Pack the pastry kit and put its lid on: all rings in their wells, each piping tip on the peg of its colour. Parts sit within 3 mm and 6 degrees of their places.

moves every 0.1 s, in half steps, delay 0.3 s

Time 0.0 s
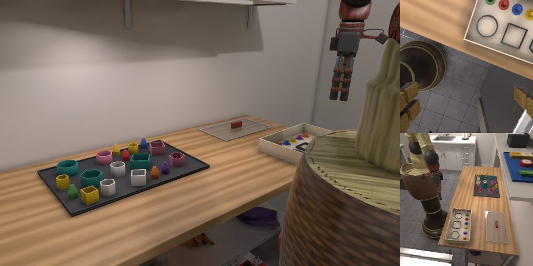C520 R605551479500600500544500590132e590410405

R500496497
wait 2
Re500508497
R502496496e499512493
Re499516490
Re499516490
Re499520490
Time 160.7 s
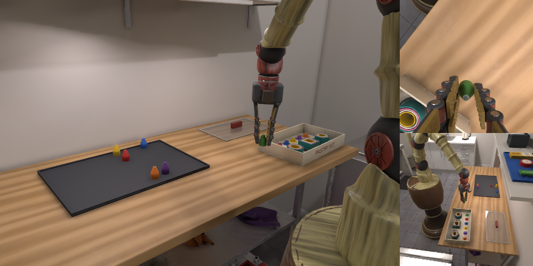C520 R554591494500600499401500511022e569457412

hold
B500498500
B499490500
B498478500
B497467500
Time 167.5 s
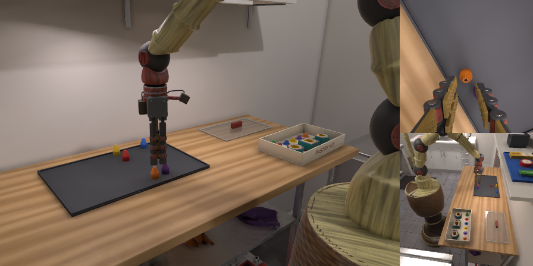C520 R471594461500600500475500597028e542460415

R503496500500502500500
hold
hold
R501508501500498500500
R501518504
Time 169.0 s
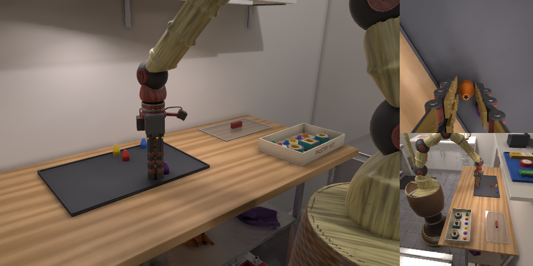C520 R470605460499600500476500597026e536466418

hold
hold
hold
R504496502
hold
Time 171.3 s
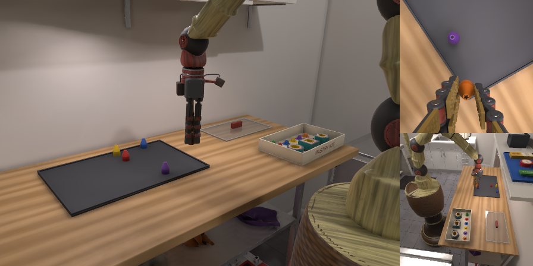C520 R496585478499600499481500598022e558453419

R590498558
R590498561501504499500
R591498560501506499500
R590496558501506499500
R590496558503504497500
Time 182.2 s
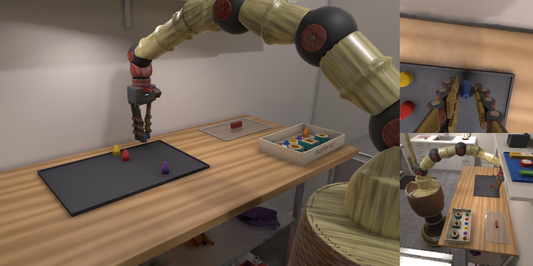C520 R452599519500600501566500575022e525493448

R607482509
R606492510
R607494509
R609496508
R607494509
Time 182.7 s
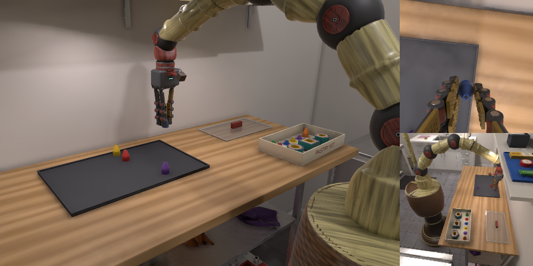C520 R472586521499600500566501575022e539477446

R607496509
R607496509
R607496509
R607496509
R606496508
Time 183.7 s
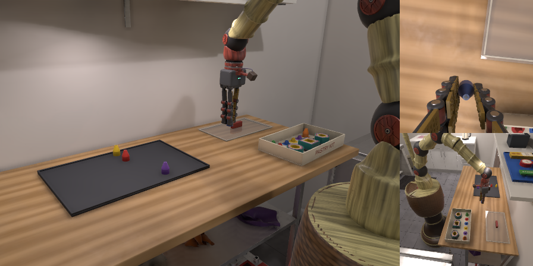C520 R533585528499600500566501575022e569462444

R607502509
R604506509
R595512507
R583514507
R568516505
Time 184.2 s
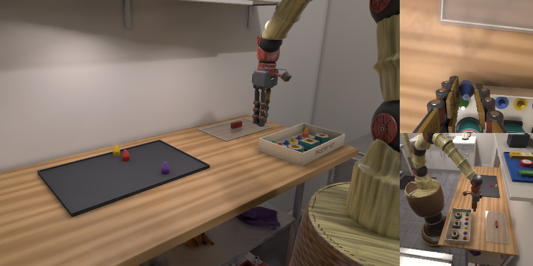C520 R562586532499600500566501575022e582460445

R555516503
R537512501
R521508499
R509504497
R503500497
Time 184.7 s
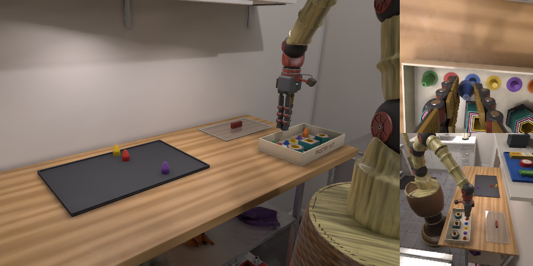C520 R584591534499600500566501575022e590462448

hold
hold
R501510499
R501524499
R500534497
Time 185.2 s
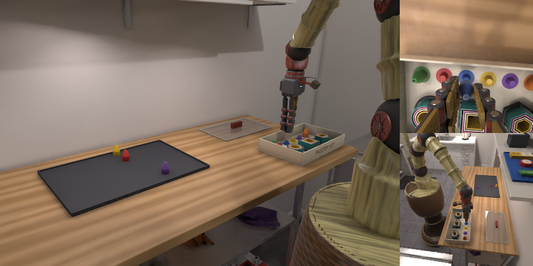C520 R586593535500600500566500575022e591463449

R500534497
R500532497
R502526496
R502518496
R500510497
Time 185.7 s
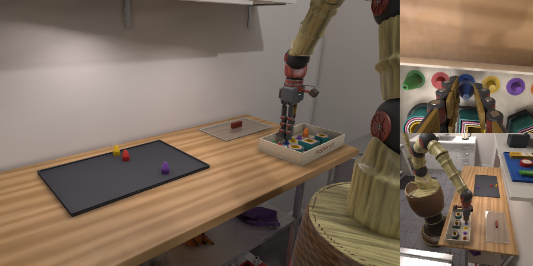C520 R586601535500600500566500575022e591466452

R500502497
hold
hold
R503498497500500500510
R503498497500500500506
hold
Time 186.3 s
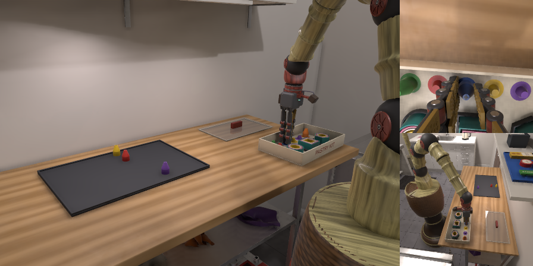C520 R586605535500600500566500575022e591469454

R500498497
hold
hold
R500484497
R500466497
R496446496
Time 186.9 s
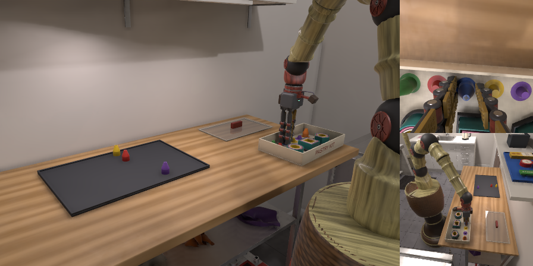C520 R586605535500600500566500575028e591469454

R486430494
R462432489
R428450482
R405472477
R396484477
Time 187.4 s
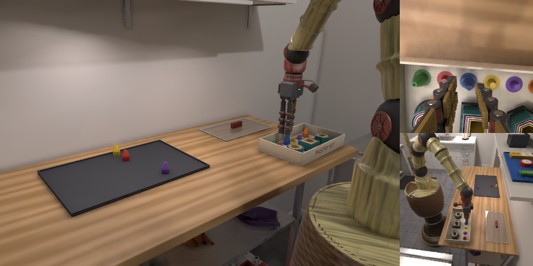C520 R585595534500600500566500575028e591464449

R396490477
R399494477
R400496476
R399496474
R396496474
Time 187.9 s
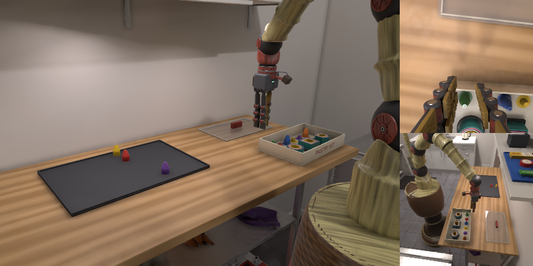C520 R557588529501600500566499575028e580460444

R398496475
R398496475
R398496475
R398496475
R398498475
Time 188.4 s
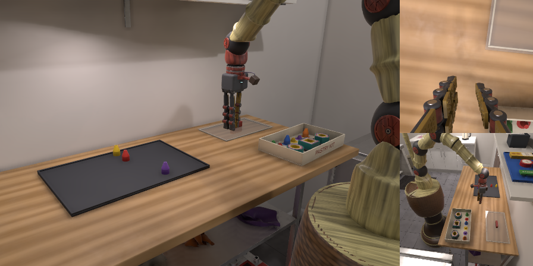C520 R529588522501600500566499575028e568461442

R398496475
R398496475
R399496477
R399498477
R398498475
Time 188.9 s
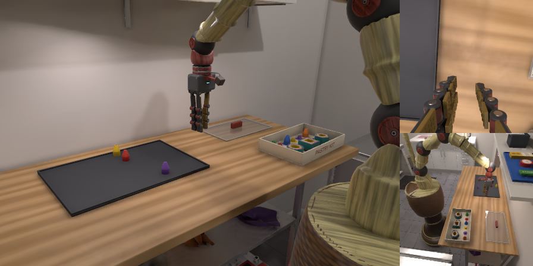C520 R500588516501600500566500575028e554466441

R398496475
R399498474
R398500475
R398504475
R398504475
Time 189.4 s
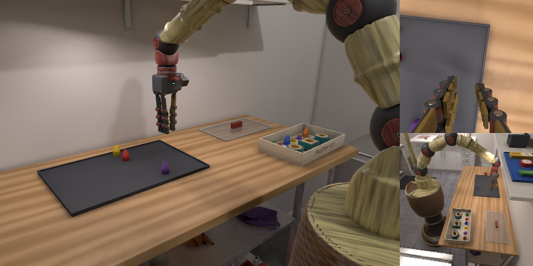C520 R475588510501600500566500575028e540473440

R406508476
R414512479
R428514482
R445516485
R462516489
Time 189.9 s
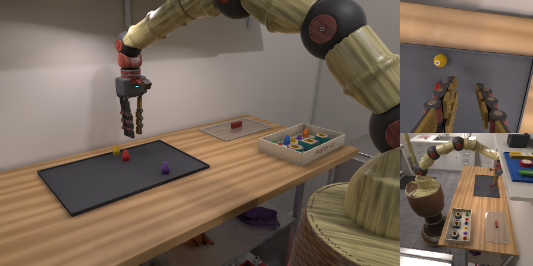C520 R447590504501600500566500575028e524486440

R475512494
R487506495
hold
hold
hold
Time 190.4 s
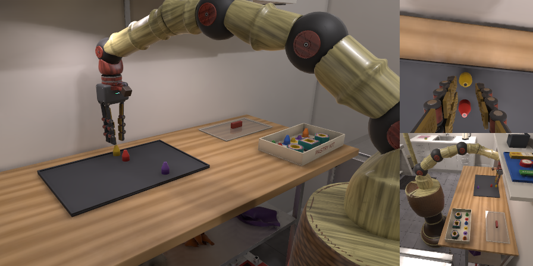C520 R432595501500600500566500575028e515498440

hold
R501498499
hold
R503498500
hold
hold
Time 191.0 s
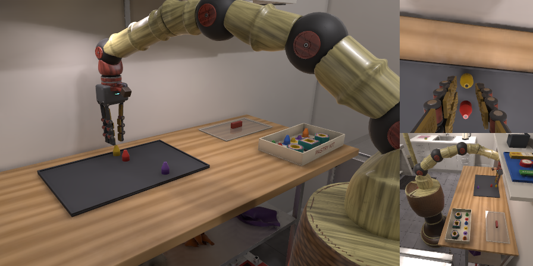C520 R431595501500600500566500575028e514498440

hold
R504506496
R504516496
R503526497
R503530497
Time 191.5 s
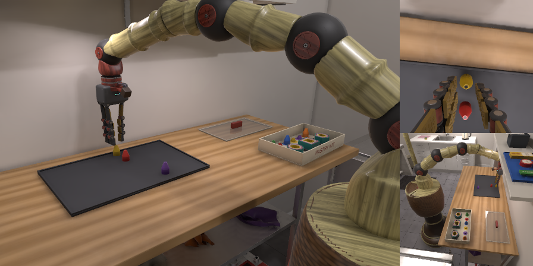C520 R431596501500600500566500575028e514498440

R503528497
R503522497500500500484
R503512497
R503506497
hold
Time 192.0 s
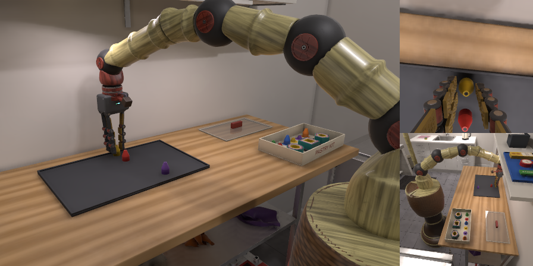C520 R431604501500600500566500575028e513501441

hold
hold
hold
hold
hold
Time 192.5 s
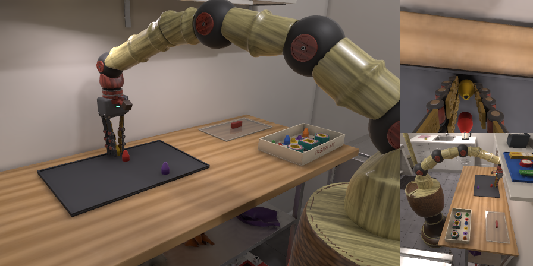C520 R432605501500600500566500575023e513503441

hold
hold
R503494497
hold
hold
hold
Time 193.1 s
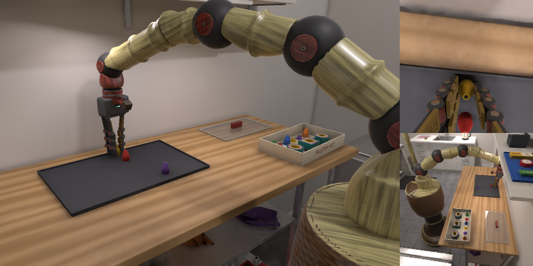C520 R432605501500600500566500575023e513503441

R503478497
R504456499
R510430502
R523422504500502500500
R552428509
R583450515
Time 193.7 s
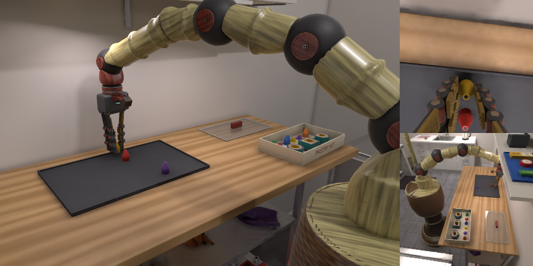C520 R432603501500600500566500575023e514500440

R600468522
R604482526499502499500
R602492525
R604494523500502497500
R604496523
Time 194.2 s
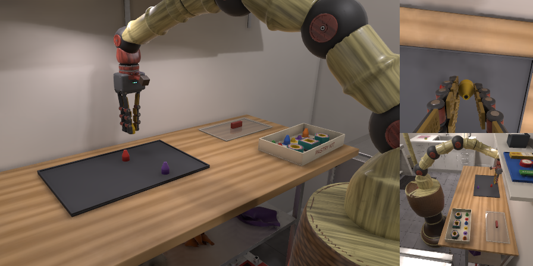C520 R448586504499600500567501575023e526483439

R603494522500502500500
R604496520
R605496522500502497500
R604496523500502497500
R603496522
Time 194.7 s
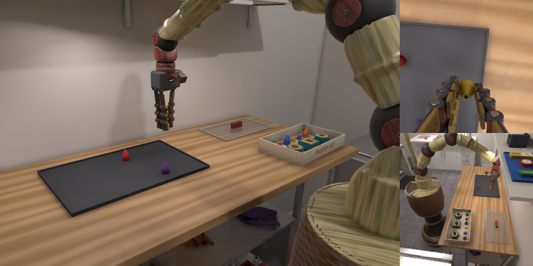C520 R476585512499600500568501573023e541472440

R603496522501502499500
R604496523501502499500
R604496523
R603496522
R603494522500502497500
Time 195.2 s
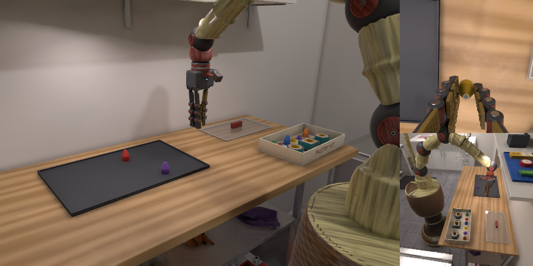C520 R504585519499600500569501572023e556465441

R603496522
R603496522500502500500
R603496522
R604498523501502499500
R604498523
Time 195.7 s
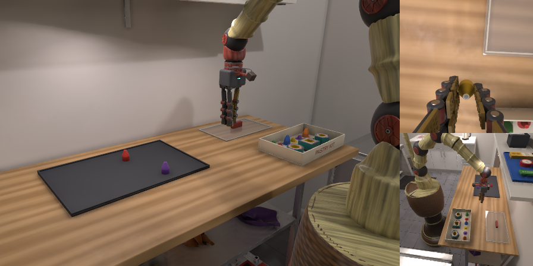C520 R533585526500600500570500571023e569462443

R603498522500502497500
R601500523
R601504523501502499500
R600508522
R591510519
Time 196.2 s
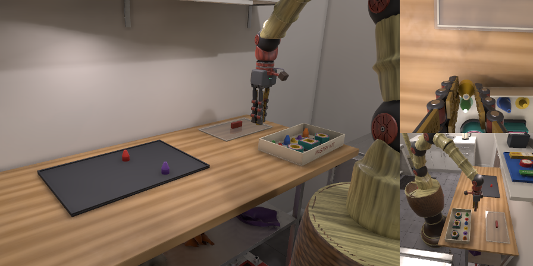C520 R561585533499600500571501570023e581461446

R582512517
R566514515501502499500
R551516510
R534514504
R521510502
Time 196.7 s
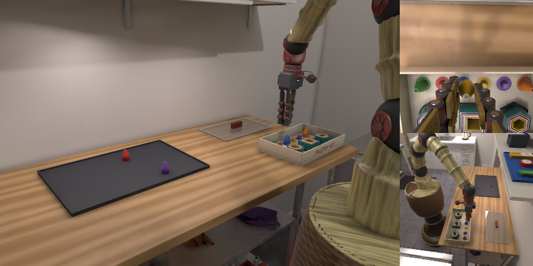C520 R585588539499600500572501570023e592464450

hold
R503498497
hold
hold
hold
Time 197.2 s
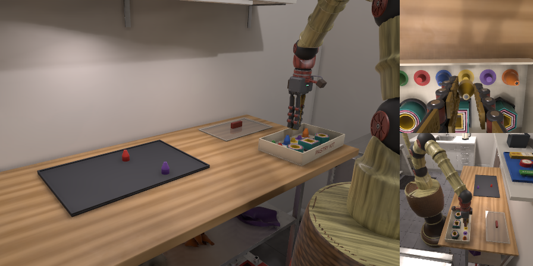C520 R595593542500600500572500569023e595466453

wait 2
R500498497
hold
R500496497
hold
R500496497
R500504497
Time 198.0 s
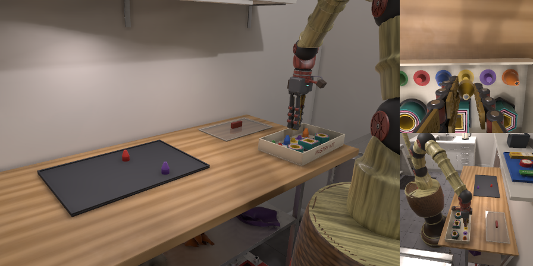C520 R595593542500600500572500569023e595466453

R499518496
R499530496
R500536497
R501534499
R502530496
R502522496
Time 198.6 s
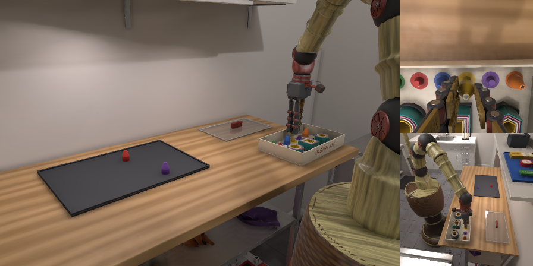C520 R595598542500600500572500569023e595468455

R502512496
R500504497
hold
hold
hold
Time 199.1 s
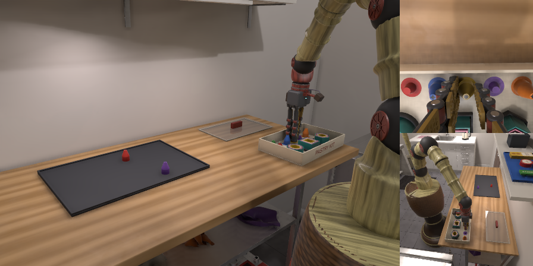C520 R595605542500600500572500569023e595472458

R500498497500500500510
R500498497500500500506
hold
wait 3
R503484497
R503466497
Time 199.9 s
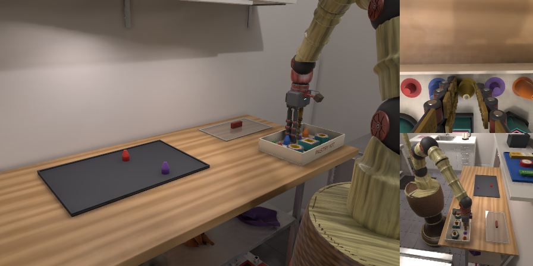C520 R595606542500600500572500569029e595472458

R496444496
R485428492
R461430485
R429448474
R406470467
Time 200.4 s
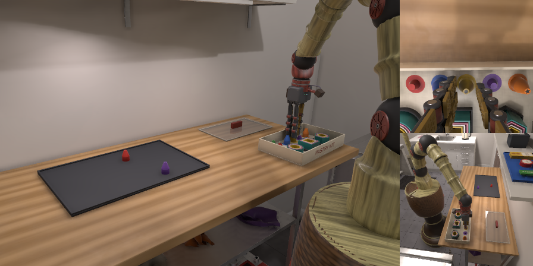C520 R594599542500600500572500569029e595469455

R399484466
R399492463
R401494464
R401494464
R399498463
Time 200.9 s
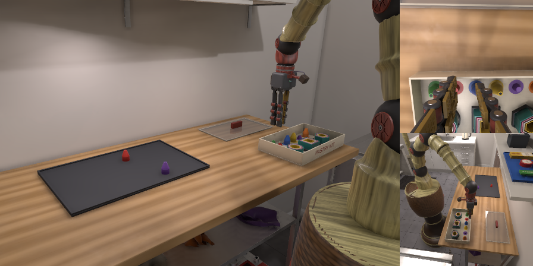C520 R575588535500600500572499569029e586462447

R398498464
R398496464
R399496463
R399496463
R399496466
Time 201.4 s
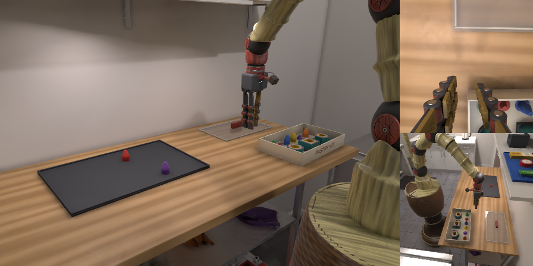C520 R547588526500600500572499569029e574460442

R399496466
R399498463
R399496463
R399496463
R401496464
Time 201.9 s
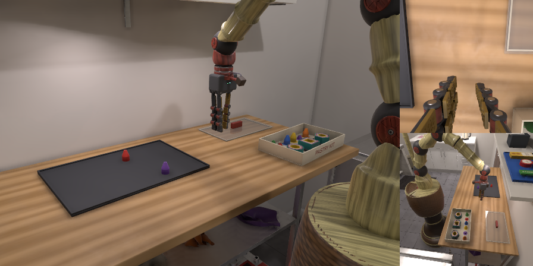C520 R518588516500600500572499569029e562461439

R399496466
R399498466
R399498463
R399500463
R401502464
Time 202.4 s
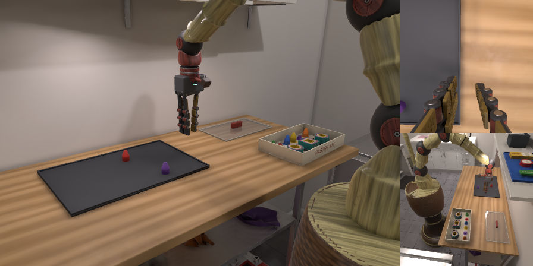C520 R490588507500600500572500569029e549465436

R399504466
R405508466
R413512469
R429516474
R445516480
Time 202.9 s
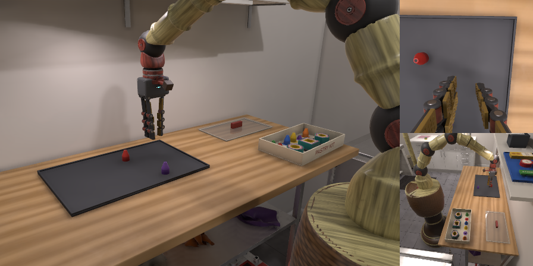C520 R462589497500600500572500569029e534473434

R462514486
R476512489
R487508495
R497502497
hold
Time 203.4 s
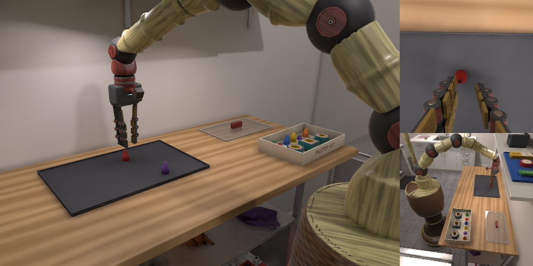C520 R443594491500600500572500569029e522483433

R501494499500500500500
R501496499
hold
hold
hold
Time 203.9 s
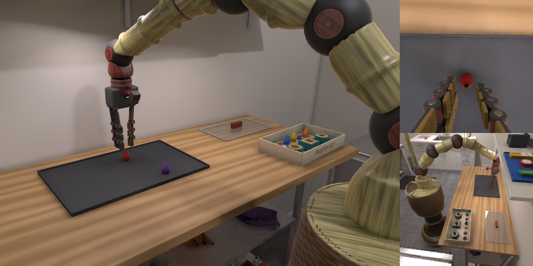C520 R442595490500600500572500569029e521484433

R504496499
hold
R503496500
hold
hold
R501506499
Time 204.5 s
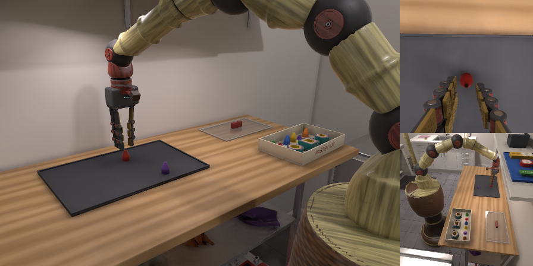C520 R442595490500600500572500569029e521484433

R501518499
R501528499
R501532499
R501530499
R503522497500500500484
R503512497
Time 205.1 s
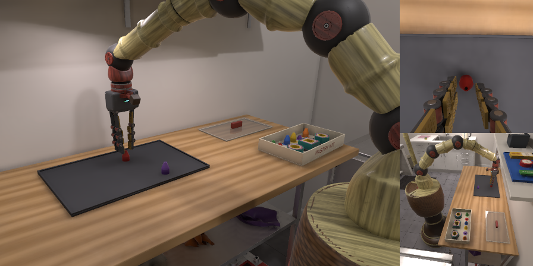C520 R442599491500600500572500569029e520486434

R504506499
R503500500
R501498499
hold
hold
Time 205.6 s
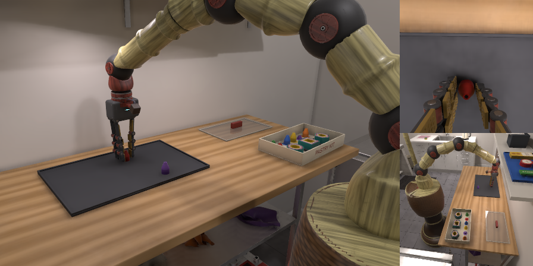C520 R442605490500600500572500569029e519489435

hold
hold
R501476499
R504454499
R511428500
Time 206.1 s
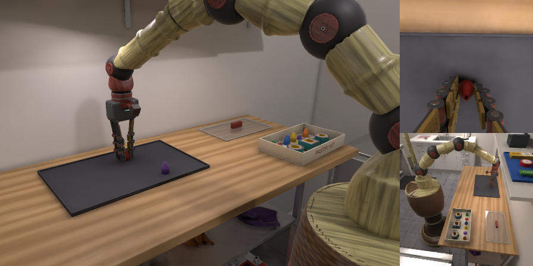C520 R442605490500600500572500569023e519489435

R527416505
R556426513
R588450521
R607472526
R608484528
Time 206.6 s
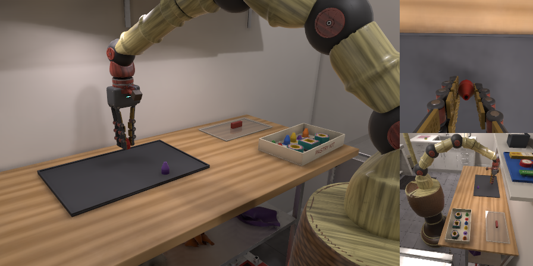C520 R444592491500600500572500569022e523481433

R608492528
R608496528
R610496526
R608496525
R608496525
